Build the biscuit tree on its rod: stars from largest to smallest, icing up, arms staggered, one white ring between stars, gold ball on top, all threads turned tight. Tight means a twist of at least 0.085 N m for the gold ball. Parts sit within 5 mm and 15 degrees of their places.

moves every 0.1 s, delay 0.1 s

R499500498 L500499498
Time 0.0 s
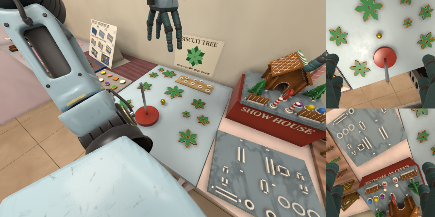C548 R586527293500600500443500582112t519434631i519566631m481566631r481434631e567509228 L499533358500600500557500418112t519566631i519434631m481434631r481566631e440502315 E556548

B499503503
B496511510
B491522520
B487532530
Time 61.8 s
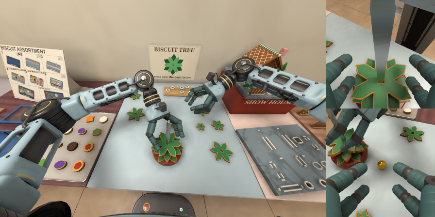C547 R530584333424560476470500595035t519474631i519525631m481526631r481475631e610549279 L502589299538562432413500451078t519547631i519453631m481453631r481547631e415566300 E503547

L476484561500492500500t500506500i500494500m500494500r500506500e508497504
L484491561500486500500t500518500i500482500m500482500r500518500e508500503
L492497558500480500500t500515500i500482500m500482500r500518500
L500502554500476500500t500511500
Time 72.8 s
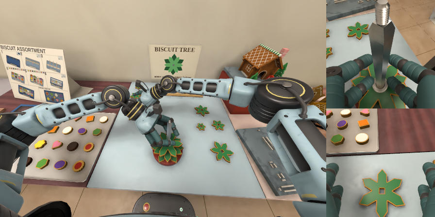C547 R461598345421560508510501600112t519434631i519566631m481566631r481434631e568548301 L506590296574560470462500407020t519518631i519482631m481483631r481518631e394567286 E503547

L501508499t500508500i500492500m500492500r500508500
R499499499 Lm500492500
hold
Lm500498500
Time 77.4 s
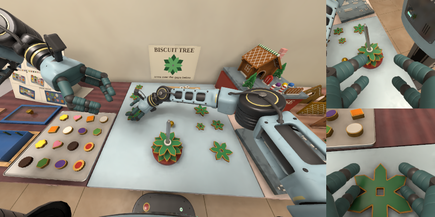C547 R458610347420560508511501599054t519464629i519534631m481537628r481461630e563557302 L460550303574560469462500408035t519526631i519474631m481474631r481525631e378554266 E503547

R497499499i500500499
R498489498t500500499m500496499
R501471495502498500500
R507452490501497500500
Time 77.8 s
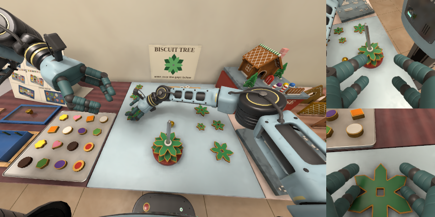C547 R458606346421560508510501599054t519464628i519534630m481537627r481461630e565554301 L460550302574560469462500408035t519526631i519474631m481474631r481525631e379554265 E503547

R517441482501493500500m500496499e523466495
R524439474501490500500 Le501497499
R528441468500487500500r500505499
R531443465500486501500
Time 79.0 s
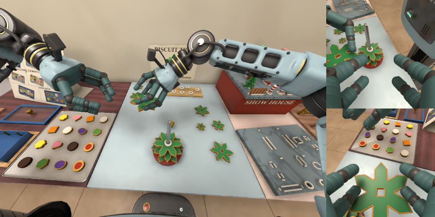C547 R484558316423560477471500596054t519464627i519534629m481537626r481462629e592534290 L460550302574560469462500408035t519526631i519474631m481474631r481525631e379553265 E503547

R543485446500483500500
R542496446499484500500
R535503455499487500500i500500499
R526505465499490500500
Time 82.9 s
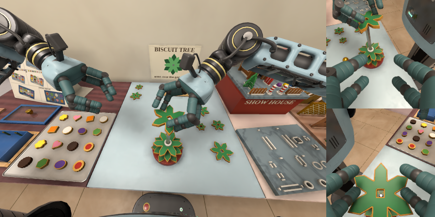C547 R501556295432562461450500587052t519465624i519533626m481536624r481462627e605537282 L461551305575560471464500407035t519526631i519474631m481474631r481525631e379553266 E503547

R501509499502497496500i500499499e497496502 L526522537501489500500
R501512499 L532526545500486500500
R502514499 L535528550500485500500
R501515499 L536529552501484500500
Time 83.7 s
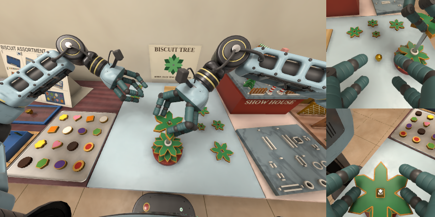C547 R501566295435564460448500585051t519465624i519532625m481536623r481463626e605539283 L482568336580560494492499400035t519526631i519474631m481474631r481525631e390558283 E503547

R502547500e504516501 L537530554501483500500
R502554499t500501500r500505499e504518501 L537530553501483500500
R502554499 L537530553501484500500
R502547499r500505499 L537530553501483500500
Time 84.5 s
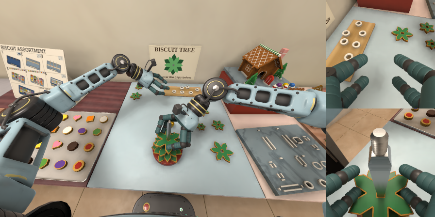C547 R501589295435564460448500585050t519465623i519532624m481536623r481463626e606548284 L504588371578560520526499403035t519526631i519474631m481474631r481525631e412563299 E503547

Rm500495499r500504499 L537530553501484501500
R504502501t500497503i500504502m500499502r500500501 L536529552502484501500
R505501502t500492507i500510505m500505507r500495505 L534527549502485500500
Rt500491507i500512506m500508508r500492506 L528522539501487500500
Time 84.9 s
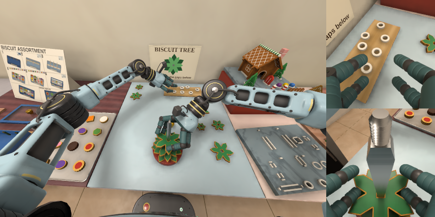C547 R502590295435565460448500585062t519460628i519538628m481540626r481461628e606548283 L514597387573560531540499408035t519526631i519474631m481474631r481525631e430565305 E503547

Rt500493505i500509505m500508507r500491505 L520516528501490500500
Rm500505504r500493503 L511509516
Ri500502501m500502502
Rm500499500r500500501
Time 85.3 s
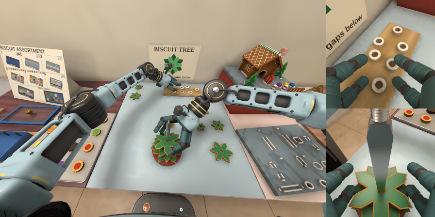C547 R502590295435564460448500585074t519454631i519545631m481547631r481453632e606549283 L518600393571560536546500411035t519526631i519474631m481474631r481525631e440565305 E503547

Rm500499500r500502500
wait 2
L500499498
hold
R498500499
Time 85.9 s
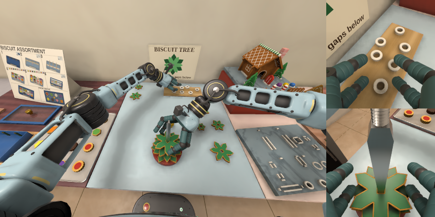C547 R502590295435564460448500585074t519454631i519545631m481546631r481455631e606549283 L518600393571560537546500411035t519526631i519474631m481474631r481525631e441565305 E503547

hold
hold
hold
R499493499 L499505499
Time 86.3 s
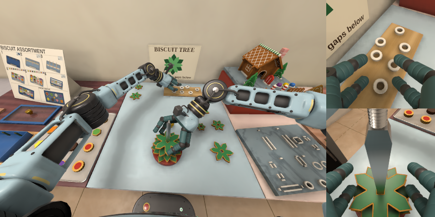C547 R502590295435564460448500585074t519454631i519545631m481546631r481455631e606549283 L518600393571560537546500411035t519526631i519474631m481474631r481525631e441565305 E503547

R502485500 L499512498
R515480508 L499517498
R530478517e512494487 L499519498
R545481523500502500500e519496479 L499515498
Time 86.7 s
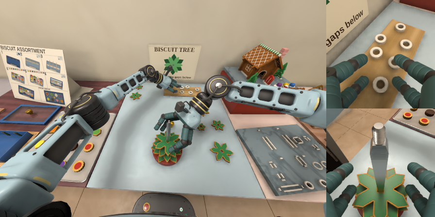C547 R505585298435564460448500585074t519454631i519545631m481546631r481455631e608547281 L518604393571560537546500411035t519526631i519474631m481474631r481525631e442567305 E503547

R555486523500505501500t500503497i500497497m500497497r500503497 L500512498t500495500i500505500m500506500r500496500
R558497515500511501500t500504500i500495500m500495500r500504500 L500507498
R557509505500516501500t500502498i500498497m500497497r500502497 Lt500495500i500505500m500506500r500496500
R554518495500520501500t500504500i500495500m500494500r500505500 L499501498t500495500i500505500m500504500r500496500
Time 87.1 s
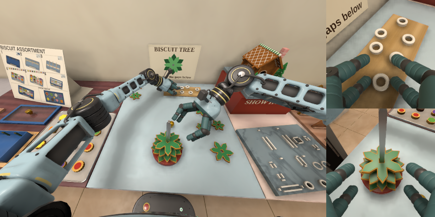C547 R522583304430563467456499590068t519458630i519542630m481542630r481458630e617549270 L518607393571560537546500411026t519521631i519479631m481479631r481522631e442568305 E503547

R550524489499522501500t500500499i500501499m500500499r500500499 Lr500496501
R547526487499524501500t500499498i500501498m500501498r500499498 L499500498t500498499i500503499m500505498r500498499
R545527486499524501500 L500498498t500496498i500507498m500511497r500493498
R544527486499524501500t500499499i500501499 L499491498t500500501i500501500m500504499r500497500
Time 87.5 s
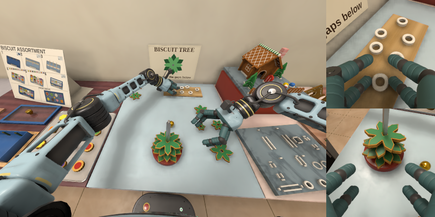C547 R539592301422562487483500599068t519458628i519542628m481541628r481458628e626553249 L517607393571560537546500411015t519516630i519485630m481481631r481520631e442568305 E503547

R543527485500523501500 L499482496t500501501i500499501m500503500
R542526485500523501500 L497469488500502500500m500503500r500496500
R540524486500522501500 L496459476500506500500
R533520488500518500500e493504450 L493456462500510500500r500495499
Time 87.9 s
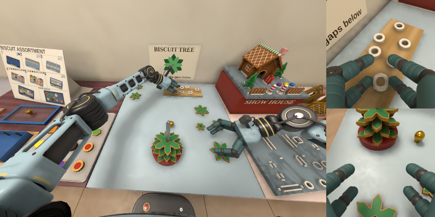C547 R551599298420560505505500600068t519457628i519542628m481542627r481458628e627556227 L517600390571560536545500411018t519517631i519483631m481481632r481520632e437565305 E503547

R524515491500513500500 L492458450500513500500m500504499r500494499
R514509495500508500500 L490462443500515500500
L490463439499516500500m500505499
L490464438499517500500r500494498
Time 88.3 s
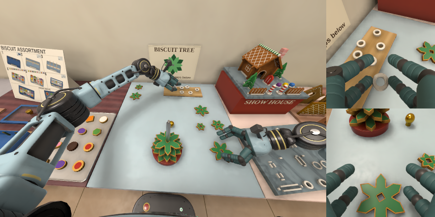C547 R558603296421560514517500599068t519457628i519542628m481542627r481458628e626557218 L515586372576560524530501405019t519518631i519483631m481481632r481519632e423562304 E503547

L491463437499518500500m500506498e467488490
L491463437499518500500r500493498e471487490
L491463437499518500500r500493498
L490463438499517500500m500506498
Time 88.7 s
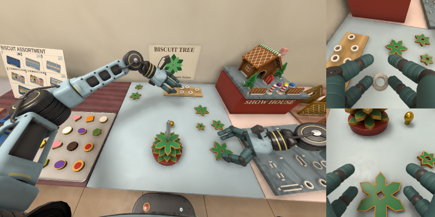C547 R558603296421560514517500598068t519457628i519542628m481542627r481458628e626557217 L513576356579560512515500401019t519518631i519483631m481481632r481519632e412558300 E503547

L490464438500517500500r500493497
L490464438500517500500m500507498
L491464438500518500500r500492497
L491464438499518500500
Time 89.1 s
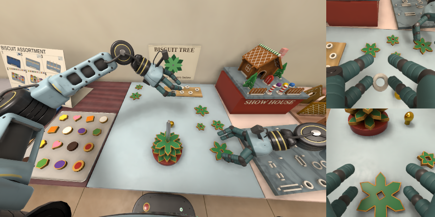C547 R558603297421560514517500598068t519457628i519542628m481542627r481458628e626557218 L510564334580561497496501400019t519518631i519483631m481481631r481519631e406555297 E503547

L491465438499518500500
L490468436499518500500m500508497e489491493
L489473435499518500500r500492497e490491493
L489482434499518500500e488496492
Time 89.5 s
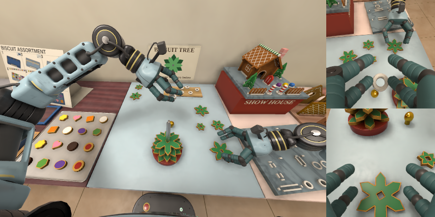C547 R558603297421560514517500598068t519457628i519542628m481542627r481458628e626557218 L508555315578561483478500402019t519518631i519483631m481482631r481519631e402553294 E503547

L489492436500517500500r500491497e489500492
L491498446500514500500m500508498e490503493
L492502459499511500500e491505494
L495503475499507500500
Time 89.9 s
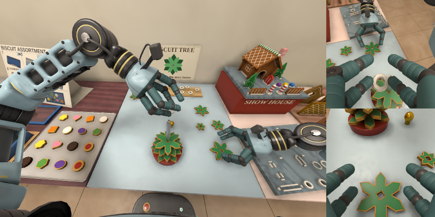C547 R558603297421560514517500598068t519457628i519542628m481542627r481458628e626557218 L505554299574561472465500407019t519518631i519483631m481482631r481519631e399552292 E503547

L497502487r500490497
Lm500509498
hold
Lm500509497
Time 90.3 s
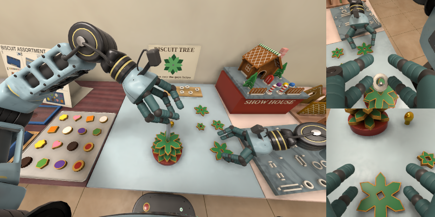C547 R558603297421560514517500598068t519457628i519542628m481542627r481458628e626557218 L505554297574561470462500407019t519518631i519483631m481481632r481518631e398553292 E503547

Lr500490497
Lm500510497
hold
L498499499r500489497
hold
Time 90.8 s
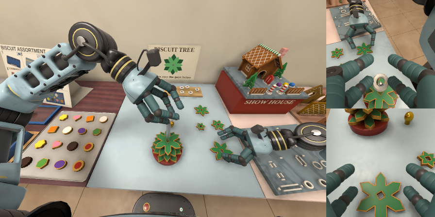C547 R558603297421560514517500598068t519457628i519542628m481542627r481458628e626557218 L505554297574561470462500407019t519518631i519483631m481482631r481519631e398553292 E503547

Lm500510497
hold
hold
R500506499 L500503499r500489496
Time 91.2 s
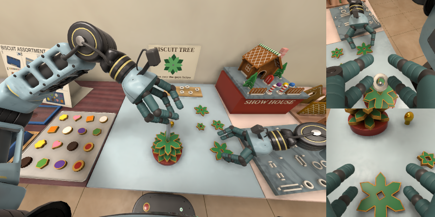C547 R558603297421560514517500598068t519457628i519542628m481542627r481458628e626557218 L505554297574561470462500407019t519518631i519483631m481482631r481518631e398553291 E503547

R500512499 L500506498m500510496
R500518499499500500500 L500510498r500488496
R499519499 L500513498
R498517499 L499514499
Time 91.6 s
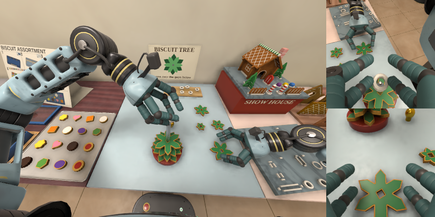C547 R558607297421560514517500599068t519457628i519542628m481542627r481458628e626557219 L505557296574560470462500407019t519518631i519483631m481488629r481511629e398554291 E503547

R496514499500500499500t500504495i500495492m500495492r500505492 L499516499m500498501r500503501
R495510500t500515484i500485484m500486484r500515484 L499519499m500493503r500508503
R494508500t500513488i500489490m500489490r500512490 L500525499m500492503r500510503
R495506500t500499503i500499503m500498503r500502503 L500535500r500506502
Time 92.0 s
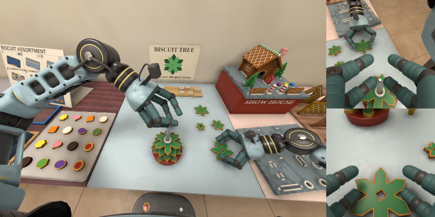C547 R557611297421560514517500599044t519470616i519531617m481535617r481465617e627556221 L505562296574560470462500407019t519518631i519483631m481485630r481515631e397557290 E503547

R495504500t500499502i500498500m500494499r500506499 L499544499
Rt500501499i500496498m500492498r500508498 L499551499r500501500e492519491
Rt500504496i500494496m500491496r500509496 L499553500e493518491
R497503500t500503498i500496497m500490497 L499545500
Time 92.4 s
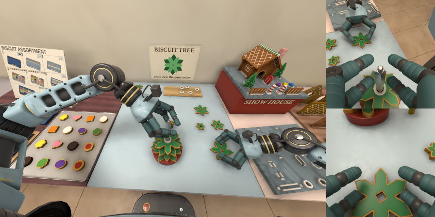C547 R556612297422561514517500599041t519470617i519528617m481535617r481465617e627557222 L505579297574560470462500407019t519518631i519483631m481483631r481518631e395563288 E503547

R498500499t500502499i500496499m500489498r500511498 L499534500501500500500
R498492499t500502499i500497499m500488497r500511497 L499522499
R497482499t500502499i500497499m500487497r500513497 L499514499t500506500i500494500m500494500r500506500
R494462499500499501500 Lt500508500i500491500m500492500r500508500
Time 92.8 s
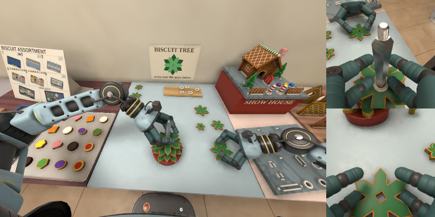C547 R556610297422561513517500599036t519472616i519524616m481534617r481465617e627556221 L505586296574560470462500407021t519519631i519482631m481481631r481519631e394566286 E503547

R489446499 L499503498
R481436499500497500500 Li500496500r500504500
R473432500500495500500i500499500 L499499499
R466431500500494501500 L499492500
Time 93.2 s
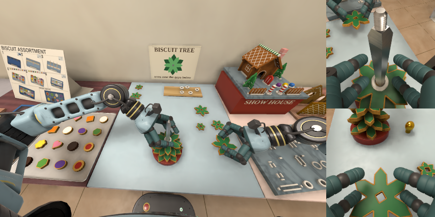C547 R550590297422561511514500599034t519473616i519523615m481534618r481466618e627556222 L505587296574561470462500407035t519525631i519475631m481475631r481525631e394566286 E503547

R462432500500494501500 L496484501
R460432499500493501500 L480479508
R459433498501493501500 L464478516
R455435499501493501500 L454481528500497500500
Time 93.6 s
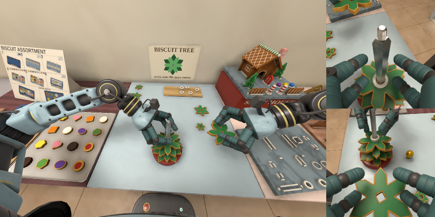C547 R540572297421561506508500600033t519473616i519523615m481534618r481466618e628553234 L501582298574561470462500407035t519525631i519475631m481475631r481526631e391564284 E503547

R450440499500494501500e493477557 L457486539500494500500
R441453500500495501500e487473562 L477495549500489500500
R434468500500496501500e481470562 L500504556500484500500
R429485499 L518511560500480500500e517501519
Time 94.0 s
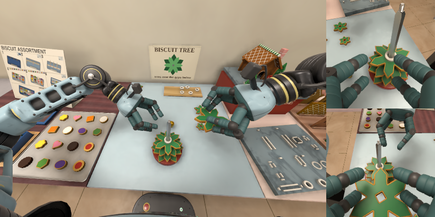C547 R521555297421561501502501600033t519473616i519523615m481534618r481466618e625545252 L492580315577560479474500404035t519525631i519475631m481475631r481526631e389563281 E503547

R429497499 L528515562500478500500
R439502499 L532516562500477499500
R453504498 L533516562501477499500
R471502498 L533517562501477500500
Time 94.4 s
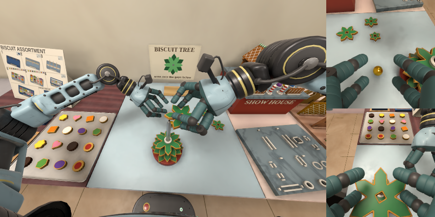C547 R504555297421561500501501600033t519473616i519523615m481534618r481466618e617538268 L500584332580560494493499400035t519525631i519475631m481475631r481526631e397564289 E503547

L534517562501477500500
L535517562501477500500
R498500499 L535517562501477500500
L534517562501476500500
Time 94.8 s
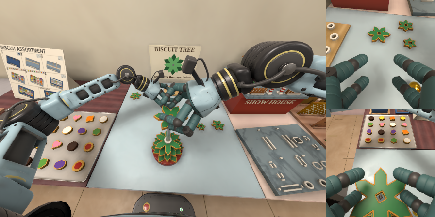C547 R500556297420561501501500600033t519473616i519523615m481534618r481466618e614537270 L510589352579560513517499401035t519525631i519475631m481475631r481526631e408565297 E503547

L534516562501476500500e546495520
L534516562501476500500e553494520
L534516562502477500500
L534516561502477500500
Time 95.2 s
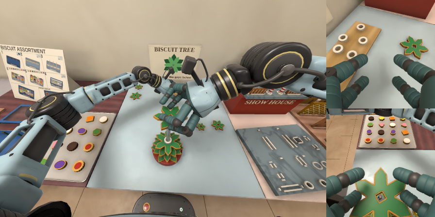C547 R500556297420561501501500600033t519473616i519523615m481534618r481466618e614537270 L522595375572561533542499409035t519526631i519475631m481475631r481526631e423564303 E503547

L532515558502478500500
L526513547502481500500
L519509535501485500500
L511505521
